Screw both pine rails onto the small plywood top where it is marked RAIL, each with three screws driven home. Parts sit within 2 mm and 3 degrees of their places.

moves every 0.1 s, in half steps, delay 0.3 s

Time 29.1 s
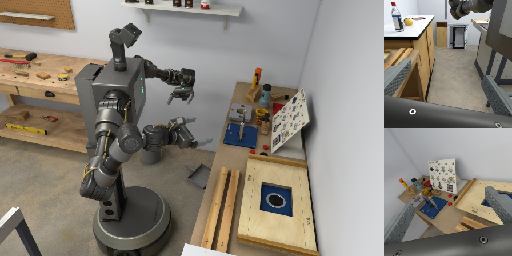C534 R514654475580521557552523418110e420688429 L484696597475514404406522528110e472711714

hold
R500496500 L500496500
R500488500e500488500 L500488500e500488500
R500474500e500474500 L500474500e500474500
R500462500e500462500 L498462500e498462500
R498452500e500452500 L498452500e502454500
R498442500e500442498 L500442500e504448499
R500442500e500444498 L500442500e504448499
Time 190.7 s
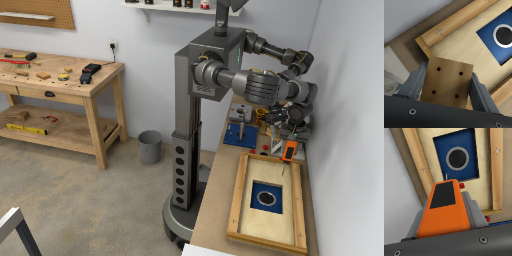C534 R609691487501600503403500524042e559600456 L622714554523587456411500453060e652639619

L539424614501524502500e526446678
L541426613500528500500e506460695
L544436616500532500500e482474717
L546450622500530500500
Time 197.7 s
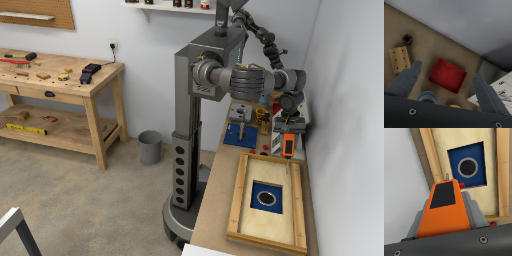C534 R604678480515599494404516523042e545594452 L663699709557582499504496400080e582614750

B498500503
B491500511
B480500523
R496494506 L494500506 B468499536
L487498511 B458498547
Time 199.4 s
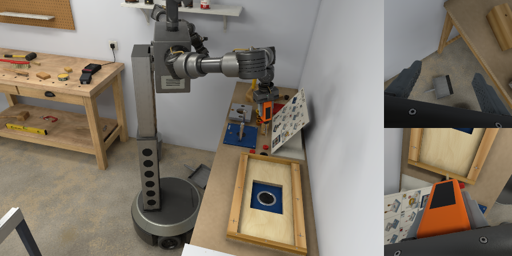C534 R592678547516599502406516471042e556594493 L526699775550582527553495415080e436614768

R505500497 B476499528
L508502501 B486499514
R505502498500502500500 L511502500 B496499507
B502499510
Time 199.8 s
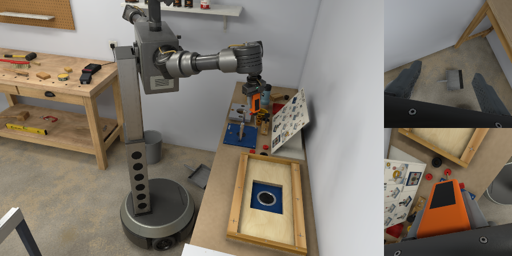C534 R582678564516599505412516456042e555594505 L481699779545582535566496425080e394614759

B506499519
L499502502 B507499530
B509500539
R496494505 L492502503 B511500546
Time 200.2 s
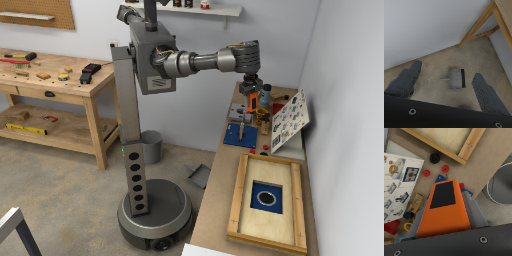C534 R580678566516599505412517455042e555594507 L475699779545582536567496426080e388614757

L495500502 B514500553
B515500560
R504500502 L502500501 B517500568
B519501575
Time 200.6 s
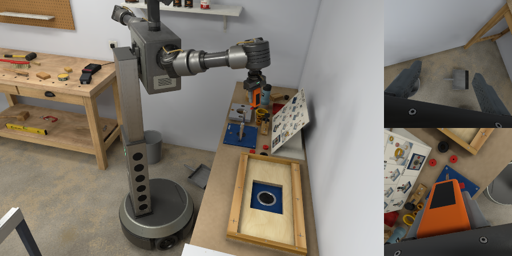C534 R587678581515599507417517447042e567594519 L462699783540582540574496433080e377614752

R498496503500498500500 B520501580
L494502501 B521501585
R496496502 B522501589
R497498500 L499500499500498500500 B523502592
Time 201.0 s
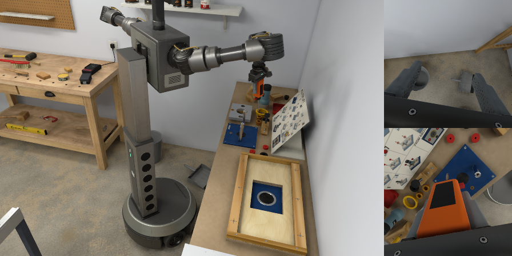C534 R597678610514599509427516433042e587594546 L438699786533582546585496447080e359614742

L500498500 B523502595
B523502595
B523502593
B524502593
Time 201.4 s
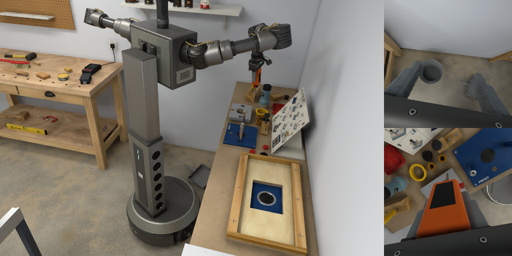C534 R599678650511599512445516418042e605594585 L404699785521582553595496468080e338614723

B523502590
B522502585
B520502581
B519502575
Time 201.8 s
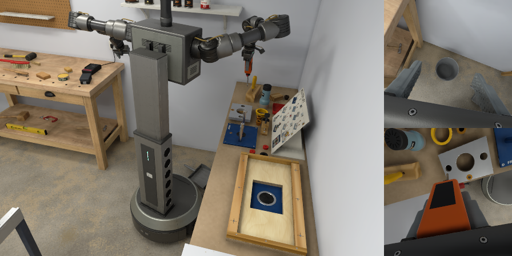C534 R593678692508599515468516407042e615594631 L370699774507582556600496493080e322614698

B518502569
R499496496 L500500498 B516501561
L502500500 B514501553
R502498498 B512501545
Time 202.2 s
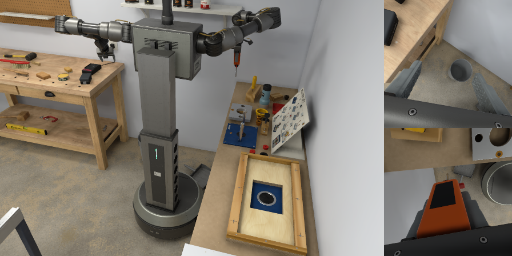C534 R578678728504599516489516402042e613594673 L343699758494582556599496516080e312614672

B510501537
L502498500 B507501528
R502496496 B505501517
R502496496500502500500 L502500500500502500500 B502501508
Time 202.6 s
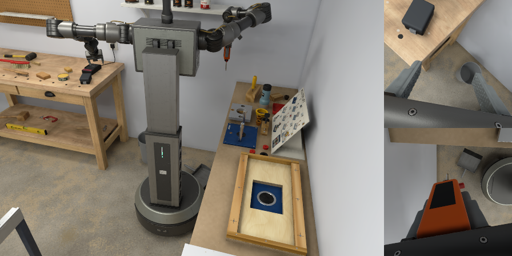C534 R563678750502599516505516401042e606594701 L326699743486582555595496531080e309614654

L502500500
R502498498
L500498498
hold
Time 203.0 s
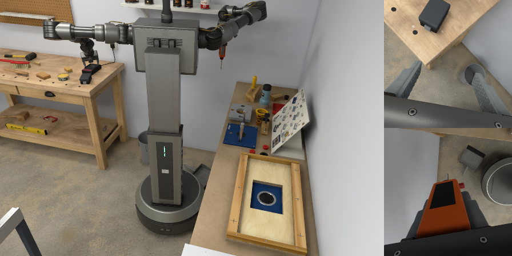C534 R557678758501599516510516402042e603594711 L320699737483582554593496536080e309614647

hold
R520508502500518502500e502492492 B500500500
R544518506498538504500e512498484
R568528508498558506500e522514478
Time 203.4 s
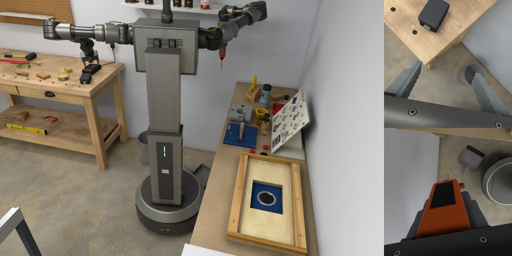C534 R557678757501599516510516402042e603594711 L321699737483582554593496536080e309614647

R580532507498568508500e530528474
R590534507500572508500e530532472
R592530507500572506500e528530472
R592528507500574506500e524528474
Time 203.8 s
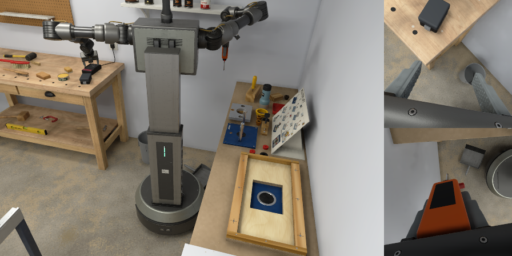C534 R564681758502599515487515402042e605595709 L320699737483583554593496536080e309614647

R592526507498574506500e520526478
R592526509498574506500e514524486
R594528509498572506500e510524492
R594530513498572506500e506524498
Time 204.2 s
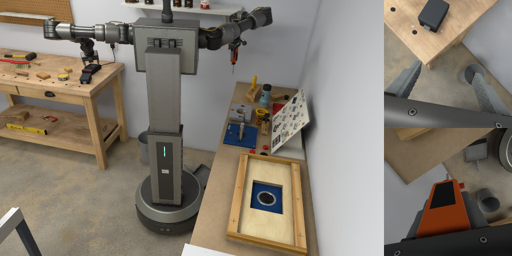C534 R580688760504599513446513417042e611601703 L321699737483582554593496536080e309614647

R596532513498574506500e504530502
R594532513498574506500
R590532511498572504500
R588534509498572506500
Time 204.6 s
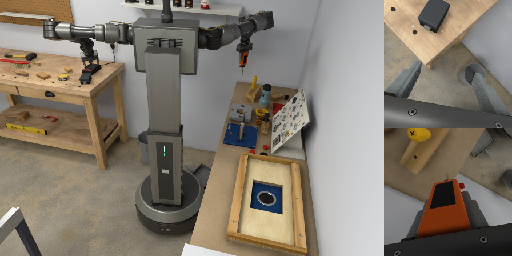C534 R601694762504600508409507460042e613606701 L321699737483582554593496536080e309614647

R582536505498570506500
R570532502498560504500
R552524502500546502500
R528512502500526502500
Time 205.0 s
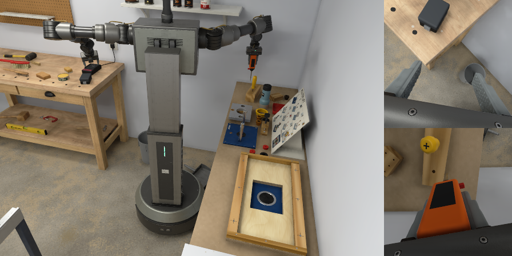C534 R620702765503600504401503510042e612613704 L321699737483582554593496536080e309614647

R510502500500510500500
hold
hold
hold
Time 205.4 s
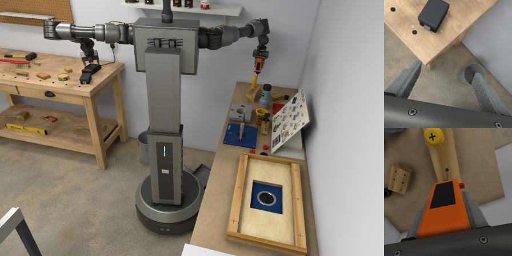C534 R632708765501600503410500543042e610618709 L321699737483582554593496536080e309614647

hold
R496510496
R492520494
R494530492
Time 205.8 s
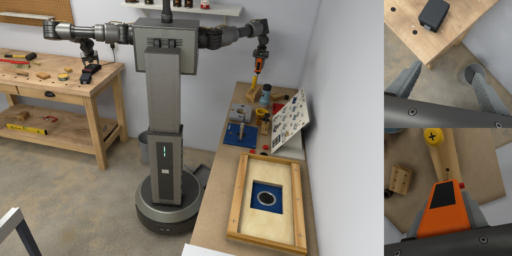C534 R632707765502600503410501543042e609618709 L321699737483582554593496536080e309614647

R498532496
R500542498
R498550500
R500554500
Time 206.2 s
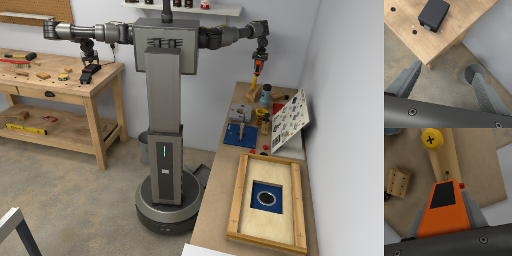C534 R631712764502600503410501543042e610620708 L321699737483582554593496536080e309614647

R500550500
R500540500
R498528500
R498516500
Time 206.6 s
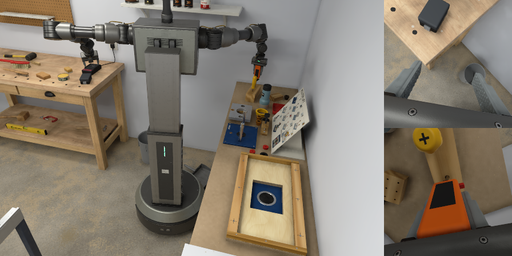C534 R631722764502600503410500543042e609627710 L321699737483582554593496536080e309614647

R498510498
hold
Re502494504
R500496500
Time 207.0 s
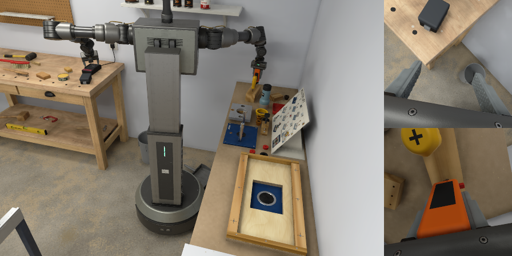C534 R631728764502600503410501543042e607631711 L321699737483582554593496536080e309614647

hold
hold
hold
hold
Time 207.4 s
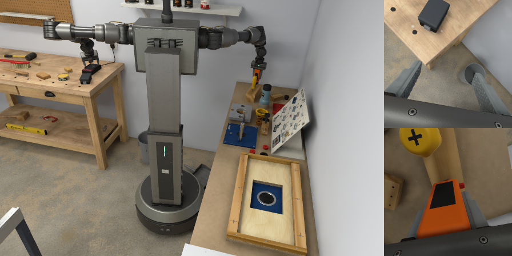C534 R631729764502600503410500543042e607631711 L321699737483582554593496536080e309614647

hold
R498496498
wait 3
R500500500500500500538
hold
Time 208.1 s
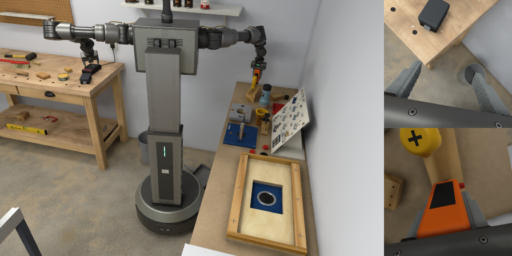C534 R631729764502600503410501543042e607631711 L321699737483582554593496536080e309614647

R498498500
hold
hold
hold
hold
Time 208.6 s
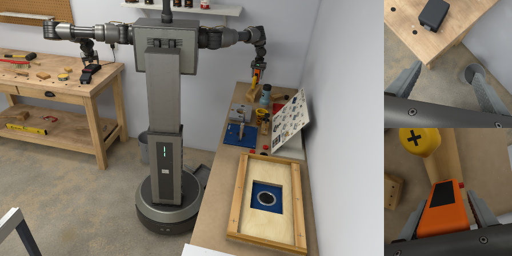C534 R630729764502600503410501543066e607631711 L321699737483582554593496536080e309614647

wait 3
R500476498
R500450498
R500426498
R500414496
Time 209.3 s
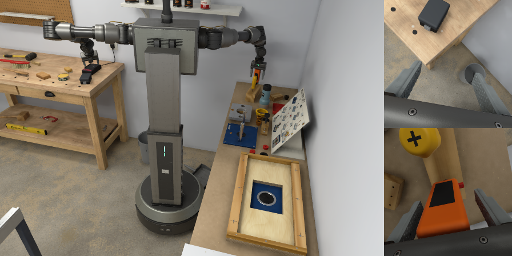C534 R631729764502600503410501543080e607631711 L321699737483582554593496536080e309614647

R498406496
R496404494e512442480
R484408482e520442464
R470412466e526450450
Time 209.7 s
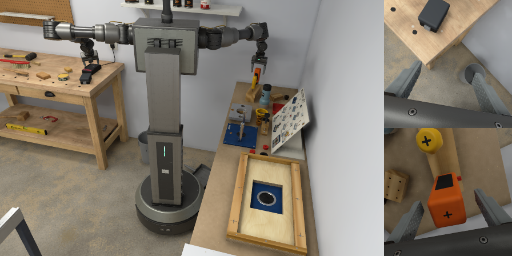C534 R631716764502600503410501543080e610623708 L321699737483582554593496536080e309614647

R452426446e532456434
R442442430e532462426
R436450424e530466422
R438454428e524478432
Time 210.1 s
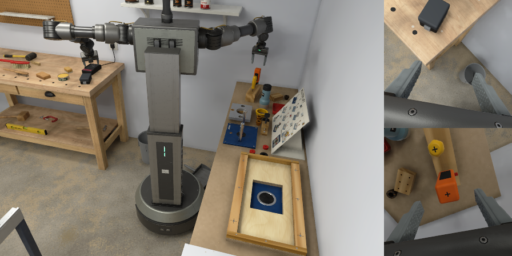C534 R627697760502600503410501543080e614612700 L321699737483583554593496536080e309614647

R448464442e516484450
R462474458e508486468
R478486478e504488482
hold
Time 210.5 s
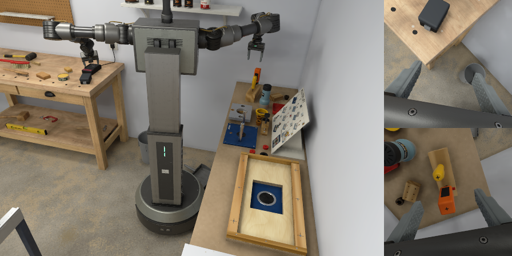C534 R616686746503600504410501543080e620605686 L321699737483582554593496536080e309614647

hold
R500502500
hold
hold
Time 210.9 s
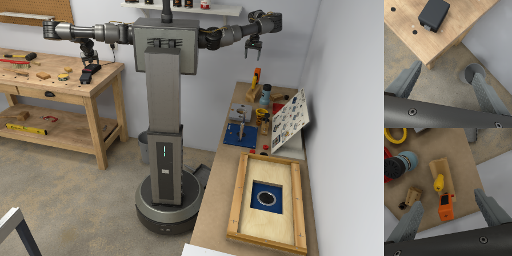C534 R610682741502600503410501543080e621603681 L321699737483582554593496536080e309614647

hold
hold
hold
hold
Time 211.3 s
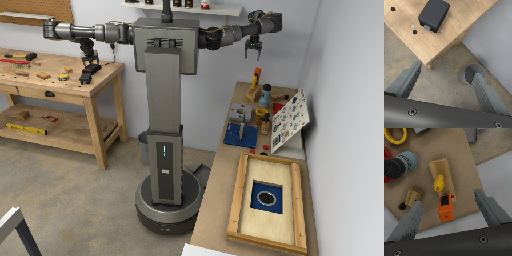C534 R610683741502600503410501543080e621603681 L321699737483582554593496536080e309614647

hold
hold
hold
hold
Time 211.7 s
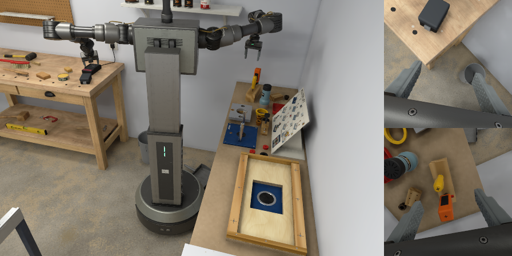C534 R610683741502600503410501543080e621603681 L321699737483582554593496536080e309614647

done
